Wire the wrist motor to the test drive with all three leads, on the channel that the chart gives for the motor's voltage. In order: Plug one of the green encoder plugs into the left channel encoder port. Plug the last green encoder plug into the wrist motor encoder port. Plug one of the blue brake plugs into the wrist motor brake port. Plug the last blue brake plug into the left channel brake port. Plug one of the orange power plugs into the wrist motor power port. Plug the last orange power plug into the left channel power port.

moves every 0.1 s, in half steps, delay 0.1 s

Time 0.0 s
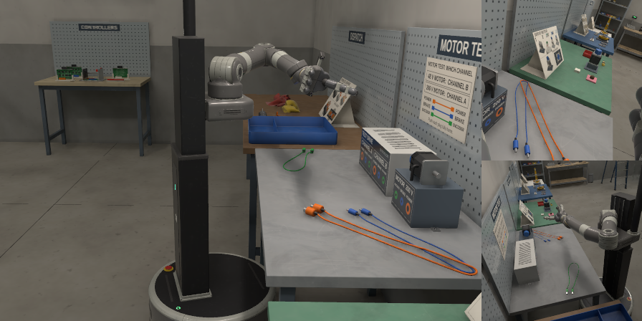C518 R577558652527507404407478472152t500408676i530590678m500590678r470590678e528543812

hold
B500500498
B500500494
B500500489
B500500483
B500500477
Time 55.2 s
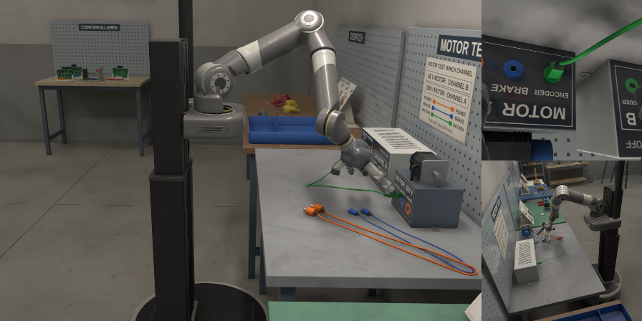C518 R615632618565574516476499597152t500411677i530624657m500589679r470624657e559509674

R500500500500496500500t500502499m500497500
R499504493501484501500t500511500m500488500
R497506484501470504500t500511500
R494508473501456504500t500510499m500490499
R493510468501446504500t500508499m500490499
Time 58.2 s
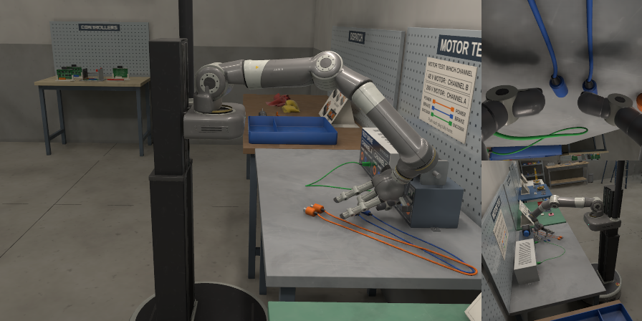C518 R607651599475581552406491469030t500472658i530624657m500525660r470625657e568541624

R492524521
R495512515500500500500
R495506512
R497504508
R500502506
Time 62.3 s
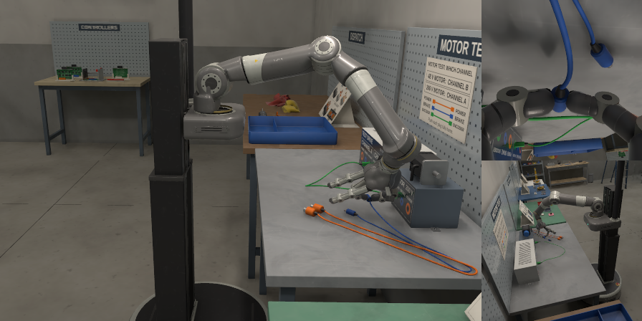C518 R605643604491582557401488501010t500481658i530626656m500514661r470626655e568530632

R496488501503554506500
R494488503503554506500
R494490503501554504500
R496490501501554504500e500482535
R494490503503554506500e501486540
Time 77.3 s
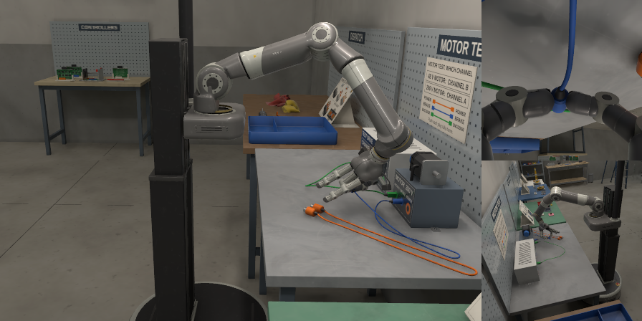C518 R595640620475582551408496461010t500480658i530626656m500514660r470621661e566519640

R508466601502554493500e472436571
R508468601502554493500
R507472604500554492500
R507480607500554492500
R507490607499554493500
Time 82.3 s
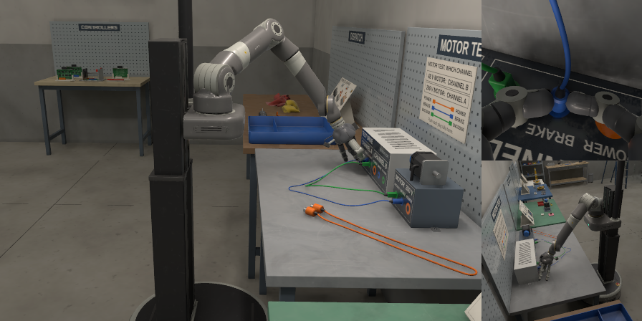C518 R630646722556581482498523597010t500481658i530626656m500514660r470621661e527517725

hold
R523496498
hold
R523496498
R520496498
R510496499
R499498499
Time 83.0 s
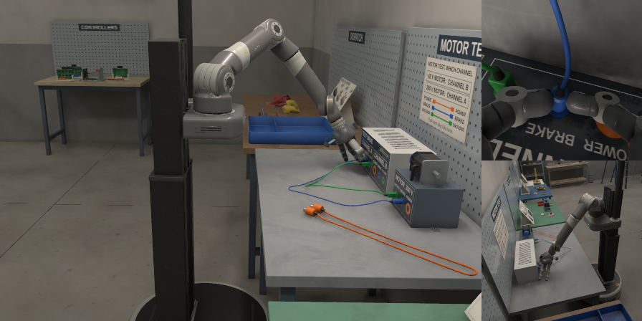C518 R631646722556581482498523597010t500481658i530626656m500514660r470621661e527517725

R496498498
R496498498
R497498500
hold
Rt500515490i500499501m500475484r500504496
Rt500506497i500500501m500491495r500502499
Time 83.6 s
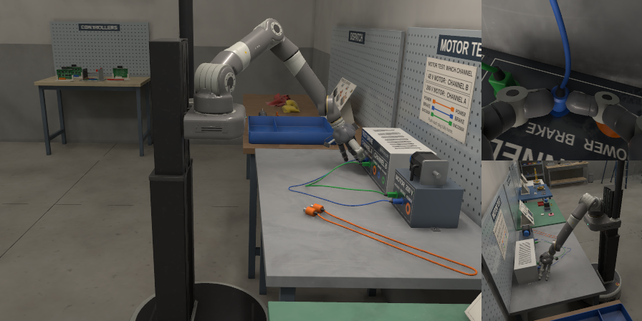C518 R631646722556581482499523597010t500481658i530626656m500514660r470621660e526517726

Rt500499500m500501500r500500501
Rt500498500m500502500
Rt500496500i500500499m500504500
Rt500495500i500502498m500504500
Rt500493500m500508500r500502498
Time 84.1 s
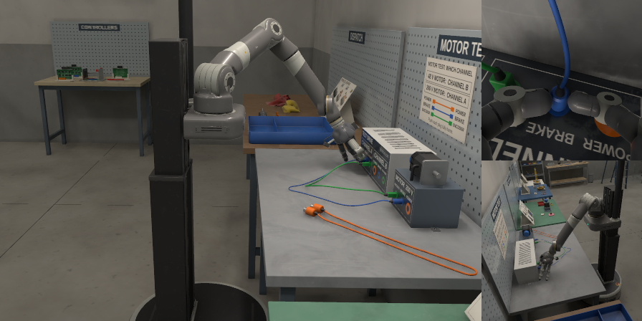C518 R630646722556581482499523597015t500478658i530624658m500517661r470621660e526516726

Rt500497500i500502498m500506500r500503497
R500500497
Rr500505496
Rm500500499
Ri500503497
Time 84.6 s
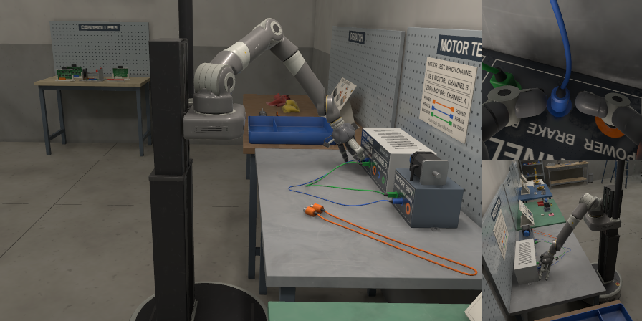C518 R630646722556581482499523597026t500474658i530622659m500523661r470622659e526516726

R500498500r500501499
R497498500
R497498500
hold
R500498500
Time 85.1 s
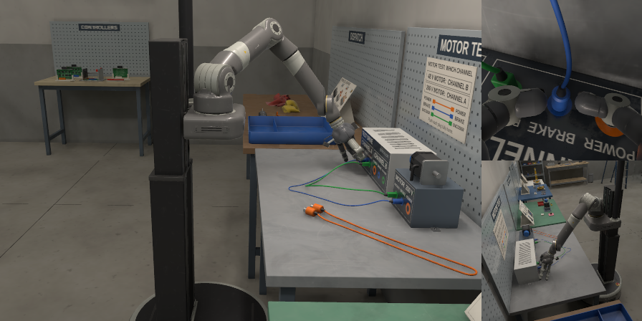C518 R630646722556581482499523597025t500474658i530622659m500523660r470625657e525516726

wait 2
R487474501
R472448499
R447440486501492501500
R434450471501484501500
R452472468501482501500
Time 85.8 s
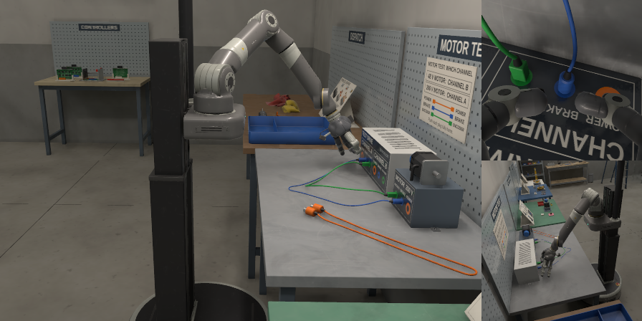C518 R623637721556581484496522597025t500474658i530622659m500523660r470625657e519506724

R479492473500486503500
R495502486499492501500
hold
R497500500500500500500
hold
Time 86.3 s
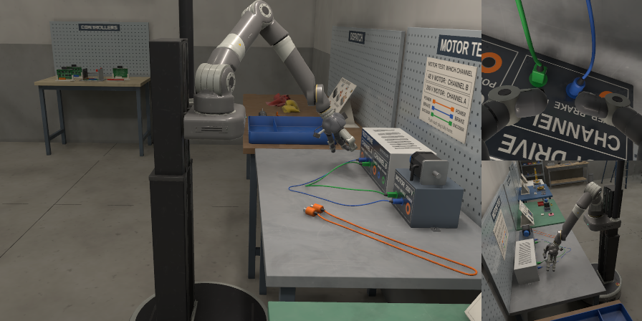C518 R617633716557582491485522596025t500474658i530622659m500523660r470625657e515500722

R501500499
Rt500493508m500508508
Rt500475518m500529518
Rt500450520m500552519
Rt500447511m500556509
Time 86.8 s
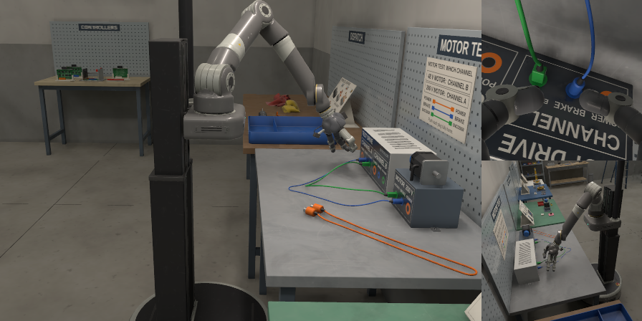C518 R616633716557582491485522597043t500466666i530622659m500533669r470625657e515500722

Rm500538500
Rt500476496m500518497
Rt500487497
hold
R499500496500498500500t500502499i500502498m500496500
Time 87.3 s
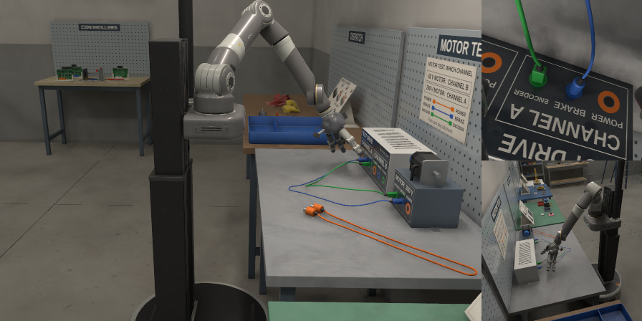C518 R616633716557582491485522597152t500410677i530622659m500589678r470625657e515500722

R491500475501486501500t500511500m500488500
R483500451503472503500
R477500427504460502500t500510499i500503497m500490499e517484477
R470502414504450504500t500508499m500490499e531486469
R466504409504446504500t500507500m500489500e555486450
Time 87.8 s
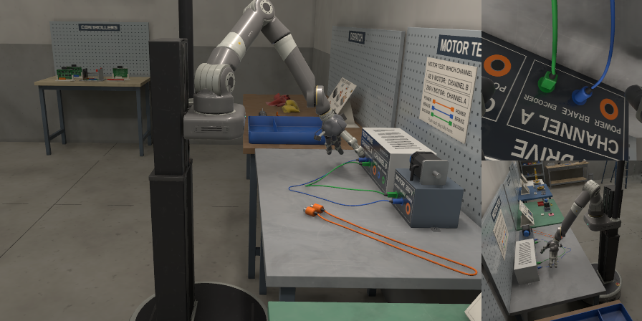C518 R613633706557582503467520592134t500419677i530621660m500577678r470625657e517497718

R468504405504446504500t500506500m500488500e571486433
R470502404504446507500t500507499m500488500e579490418
R469502406504446507500t500508499m500488500
R469502406504444507500t500508499m500488500
R468504405501444507500t500508500m500488500
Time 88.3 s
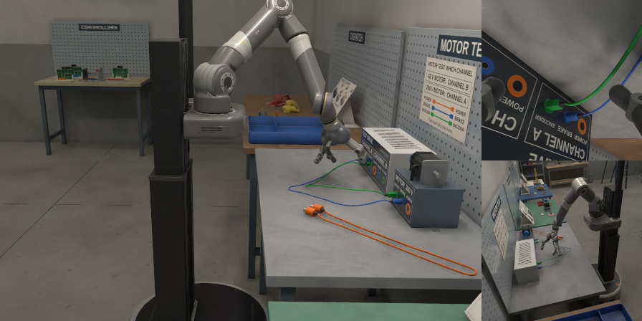C518 R604634682544585531424516564105t500430676i530621661m500559678r470624657e535494700

R470504404501446507500t500509500m500488500
R471502405501446507500t500510500m500488500
R471502405501444507500t500510500m500488500
R471502405498444507500t500510500m500488500
R472502407498444507500t500510500m500488500
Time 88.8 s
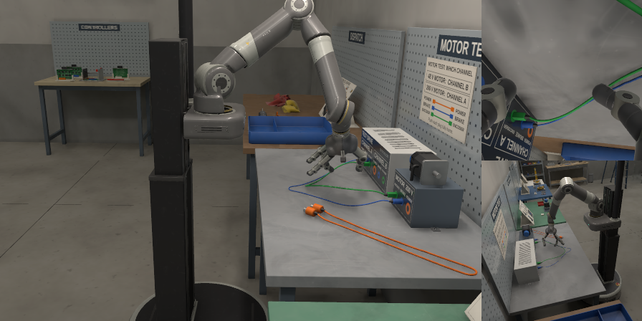C518 R595635657517586548402511517075t500442676i530621661m500541678r470624657e551496674

R472504409498444507500t500512500m500495500
R471506408497446506500t500512500m500495500
R471506405496446504500t500512500
R469506406496448504500t500512500m500498500
R468510405496450504500t500504500m500499500e518530460
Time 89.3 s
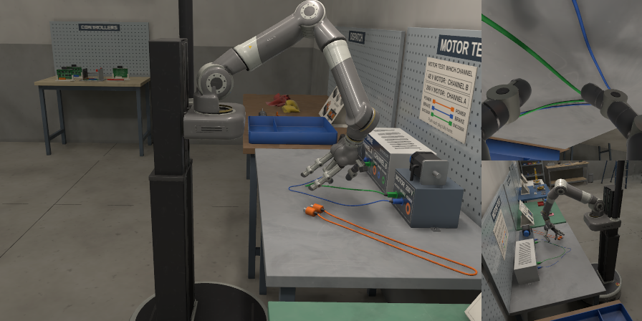C518 R586636631488588546407506465048t500458676i530621661m500530678r470625657e558502655

R468512405494454503500t500507499i500502498m500488497r500497502
R469512409494456503500t500503500i500504496m500499500r500500499
R474508424494464503500t500505500m500502500r500501499
R479508441496472501500
R486506461497482500500m500503501
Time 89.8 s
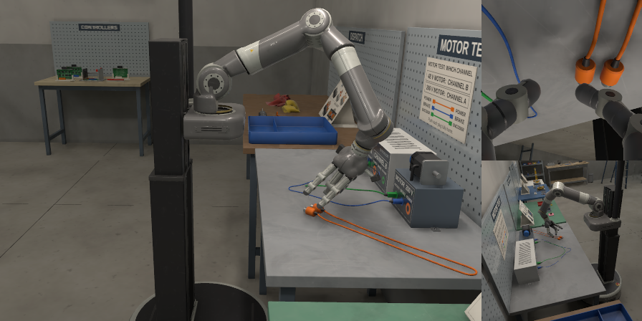C518 R577638606468589533430501429036t500466676i530620661m500526677r470624657e562509645

R491504475499488501500
R495502488
hold
hold
R494516508497496500500
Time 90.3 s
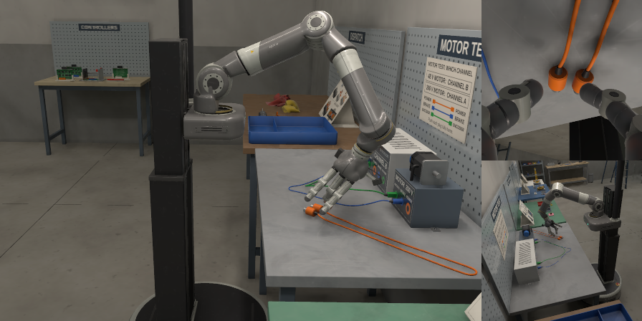C518 R575639600465589529437500422037t500468676i530620661m500529678r470625657e562511642

R488536516497492500500
R483548523500492500500
R480550523500494500500
R481540517499496499500
R482522513499498499500
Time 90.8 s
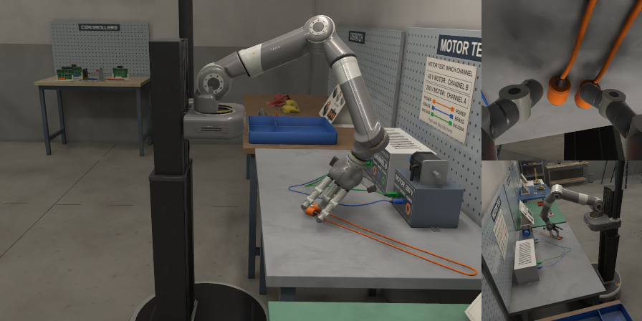C518 R571649604463589526442500419037t500468676i530620661m500529678r470625657e565515644

R485510511
R490508509
R494504505
R496504504
hold
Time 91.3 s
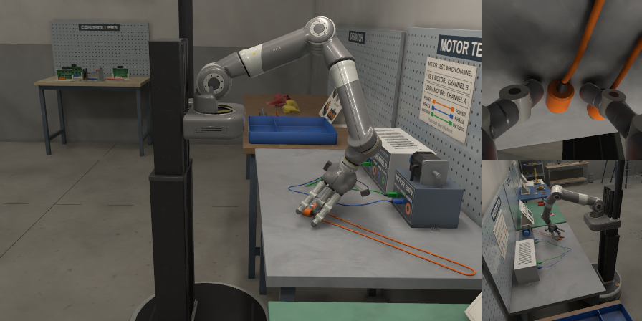C518 R568652606463589526442500418036t500469676i530620661m500529678r470625657e565515646

hold
Rt500503501m500495500
R496504501t500504501
R494504503m500494500
Rt500505500m500494500
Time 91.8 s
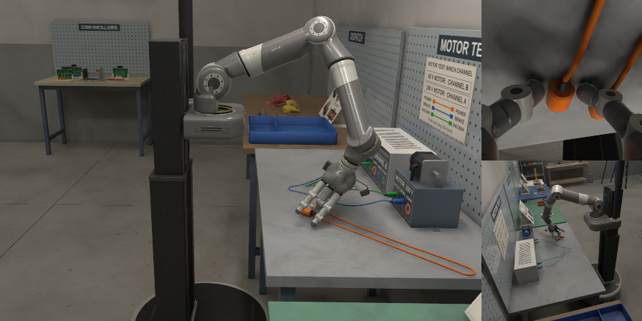C518 R568652607464589526442500418031t500471676i530620661m500525678r470625657e565515646

Rt500506500m500494500
Rm500494500
Rt500505498i500504496m500493497
Rt500514494i500501499m500478490r500494505
Rt500524490i500498502m500465482r500493506
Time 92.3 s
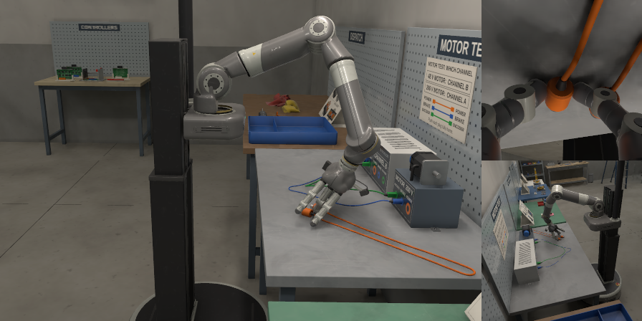C518 R567652607464589526442501418023t500473676i530619662m500520678r470624657e565515646

Rt500527488i500495504m500463480r500492506
Rt500526489i500494505r500492506
Ri500493505r500492506
Rt500525490i500494504r500492505
Rr500492505
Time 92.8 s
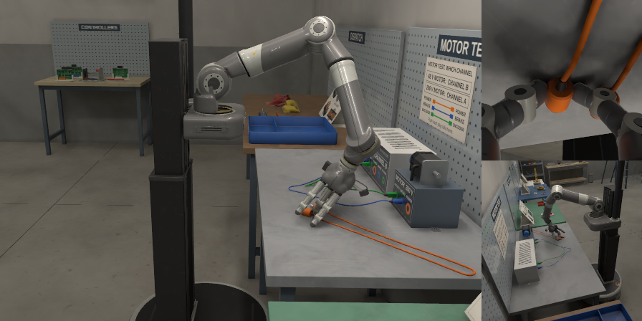C518 R567653607463589526442500418021t500475675i530611668m500519677r470612667e565515646

Rr500492505
Ri500506496r500508495
Ri500511492r500514490
Ri500511491r500514490
Ri500512490r500512490
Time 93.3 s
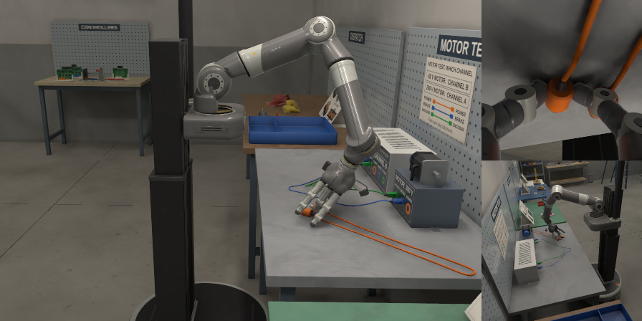C518 R567653607463589525442499418021t500475675i530615666m500519677r470616664e565515646

Ri500505495r500508493
Ri500503497
Ri500501499
hold
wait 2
R501474501499502501500
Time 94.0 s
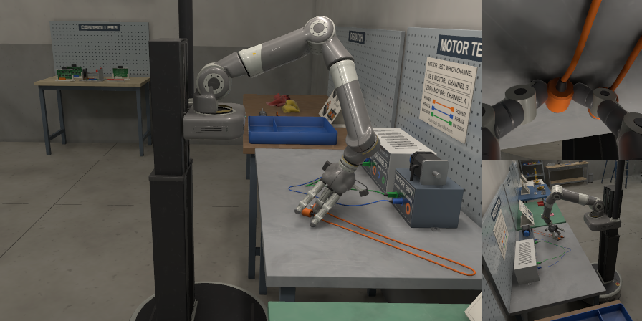C518 R567653607463589526442500418020t500475675i530616664m500519677r470626655e565515646

R503448500499508501500
R515444492499526501500
R523456484500546503500
R531476480500556503500
R531490480500558503500
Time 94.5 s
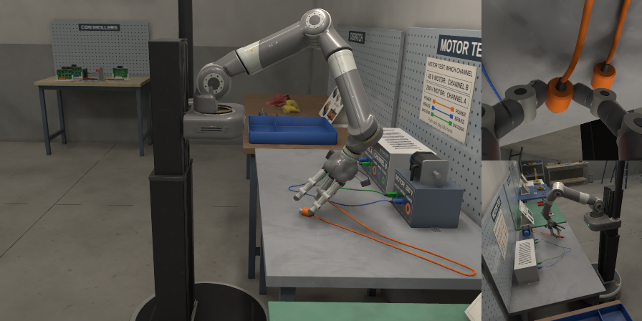C518 R570642606468589531427498431021t500475675i530617664m500519677r470626655e562509645

R529496482500558503500
R529496482499558501500
R529496482499558501500
R529496485500558503500
R529496485501558501500
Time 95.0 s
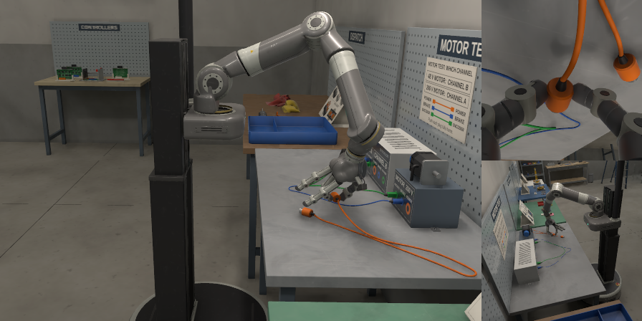C518 R579640601487589543402495481021t500475675i530617664m500519677r470626655e563512639

R529496482501556501500
R529496485500558503500
R528496486500558503500
R528496486500556500500e506508516
R529496485500556500500
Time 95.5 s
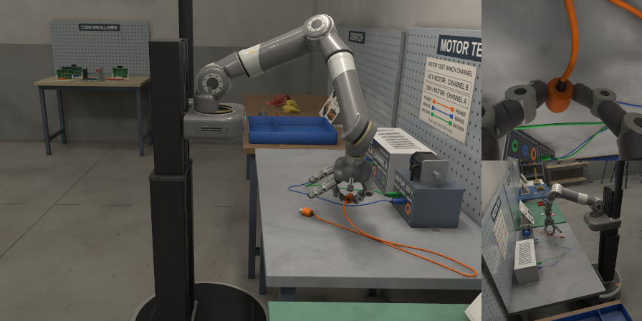C518 R588639596510589545407492537021t500475675i530617664m500519677r470626655e563513639

R530496486501558501500
R530496486501558501500
R529496487503558500500
R529498487503558500500
R535506488503556500500
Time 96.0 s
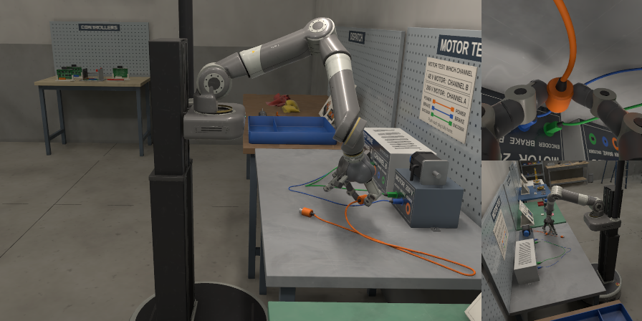C518 R597638592531588535441489580020t500475675i530617664m500519677r470626655e565516645

R539516492503554500500
R537524496500546500500
R531526499500536500500
R523524501500524500500
R517520501499516499500
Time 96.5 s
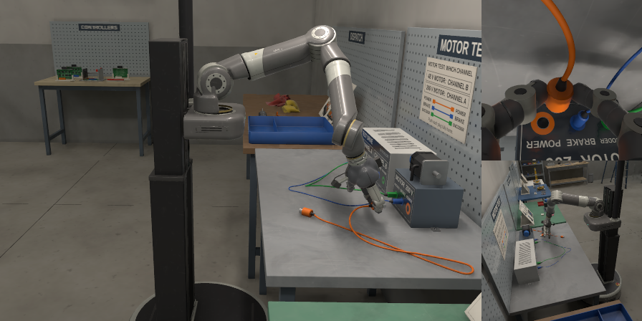C518 R607642590543588519484487598020t500475675i530617664m500519677r470626655e568523655

R511512501499510499500
R506506500e504512510
R503502500500502500500
hold
hold
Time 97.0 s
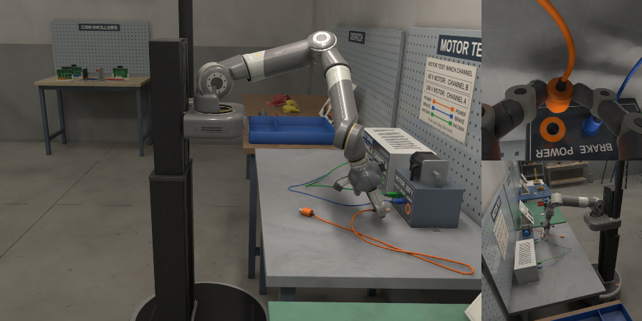C518 R610646590545588515493487599020t500475675i530617664m500519677r470626655e569526658

R521494500500498500500
R543490499
R544492498
R537494499500498500500
R528496499
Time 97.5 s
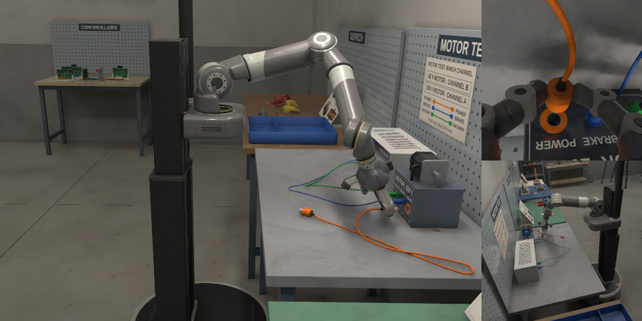C518 R617644589545588516492486599020t500475675i530617664m500519677r470626655e569527658

R523498498
R518498500
R516498499
R511500498
R510500499
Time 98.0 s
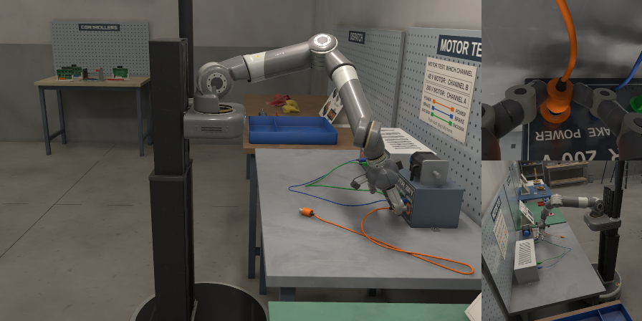C518 R623644589544588516491486599020t500475675i530617664m500519677r470626655e570529658

R508500500
R508498500
R507498499
hold
hold
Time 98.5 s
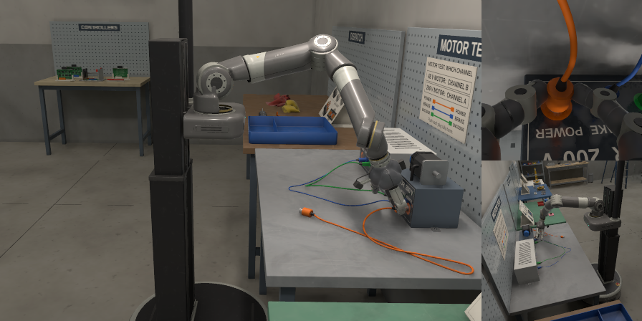C518 R625644589544588516491486599020t500475675i530617664m500519677r470626655e570529658

R513498499
R520500498e503512503
R526498498
R527498500
R528498501
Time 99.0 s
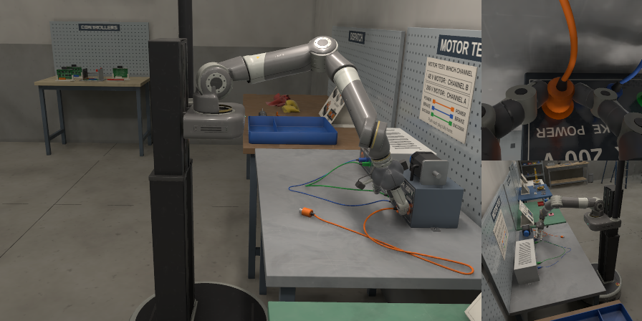C518 R627644589544588516491486599020t500476675i530617664m500520677r470626655e570531658

R528500501
hold
R521498503
hold
hold
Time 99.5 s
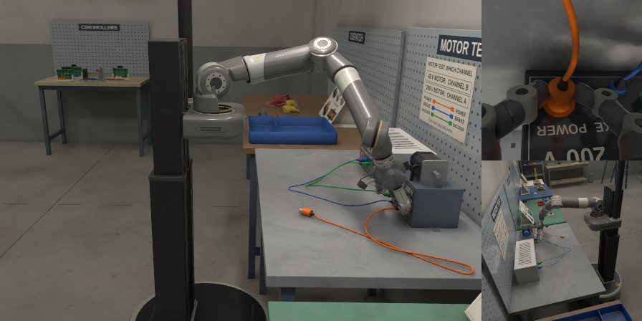C518 R628644589544589516492486599020t500476674i530617664m500520677r470626655e570531658

R507498502
R497498503
R496498501
hold
R497498500
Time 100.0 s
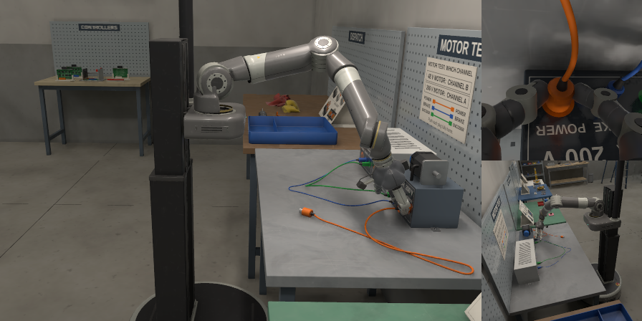C518 R628644589545588516492487599020t500476675i530617664m500520677r470626655e570530658

hold
Rt500518493i500502498m500471486
Rt500506498i500501499m500489496
Rt500499500i500501500m500501500
Rt500498500m500502500
Rt500497500m500503500
Ri500501500
Ri500501500
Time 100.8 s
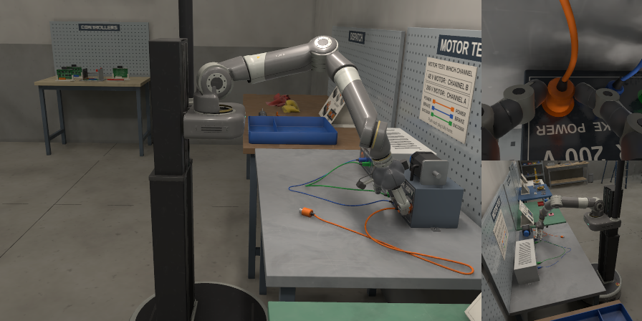C518 R627643589545588516491486599026t500473675i530617664m500523678r470626655e570530658

Rt500501500i500502499m500503500
Rt500500501i500504497r500499501
R499500501i500505495
Rt500499500i500505496
R499498501t500499500i500504496m500501500
hold
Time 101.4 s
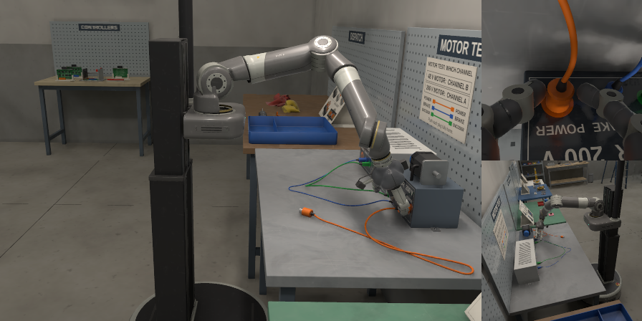C518 R627643589545588516491486599031t500472676i530622659m500526678r470625656e570530658

R499498501
Ri500501499
hold
hold
R490474498t500498500m500502500
R476450500500498500500
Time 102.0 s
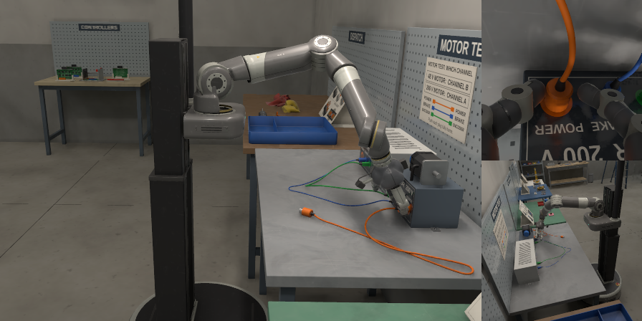C518 R627643589545588516491486599032t500471676i530624657m500527678r470625656e570530658

R449442500500492500500t500498500e483448505
R431450501499482501500
R436470501499464501500
R449492500499450501500
R458504498499444501500
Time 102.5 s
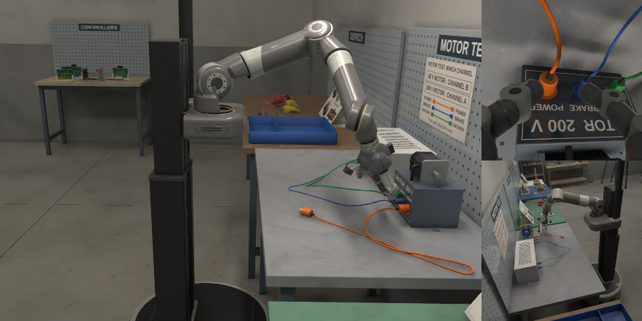C518 R613631590542588521477488597036t500469676i530624657m500529678r470625656e566517656

R463506498500444500500
R462504499499444499500
R462506499499442499500
R463506498499444499500
R466506498499444499500
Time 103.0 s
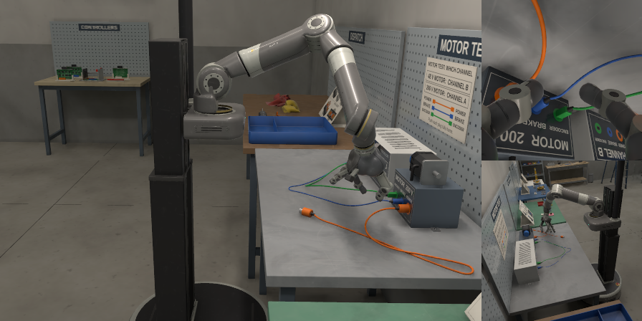C518 R602632590527589538430491571036t500469676i530624657m500529678r470625656e564513642

R465506500499444499500
R463506501499444499500
R464504502499444499500
R464504502499444499500
R464506502499446499500
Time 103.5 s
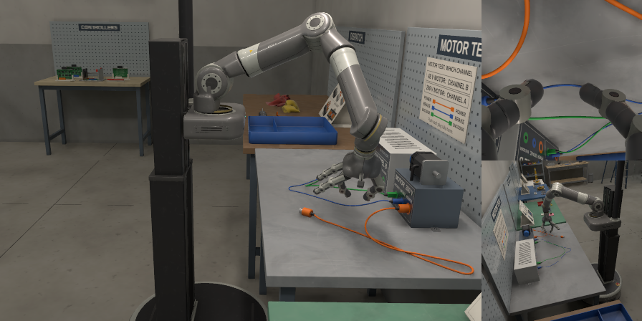C518 R591634590506589545403494524036t500469676i530624657m500529678r470625656e562512633

R464506502501446499500
R464506502501444499500
R464506502500444497500
R462506505500444497500
R457510506501444499500e502496514
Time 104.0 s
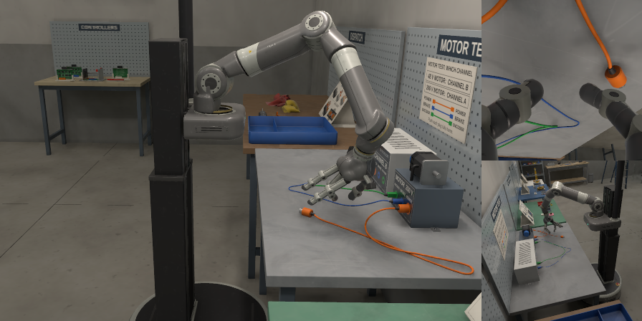C518 R581635591484589542404497471036t500469676i530624657m500529678r470625656e561511631

R456512505501446499500
R456514505501448499500
R462512505500456500500
R470508503500466500500
R480504502500478500500
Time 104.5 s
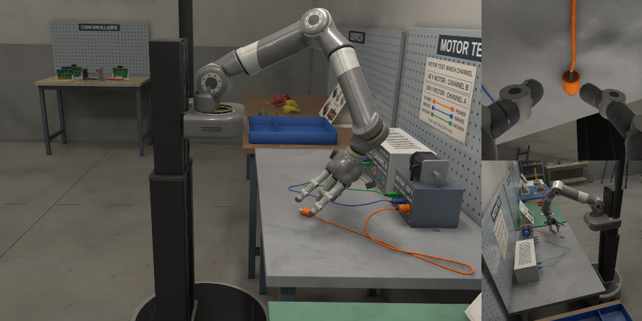C518 R568639592468589531430500428036t500469676i530624657m500529678r470625656e560508635

R487504501500486500500
hold
hold
hold
R494516508500494500500
